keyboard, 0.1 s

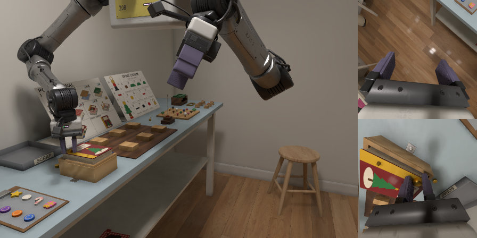R -381 343 883, 0 100 0, -95 0 -31, 23. L 3 59 547, -41 83 -38, -15 34 93, 94. Base. Camera 443, 0 26 97, 100 1 0

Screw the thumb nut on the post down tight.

R> x23
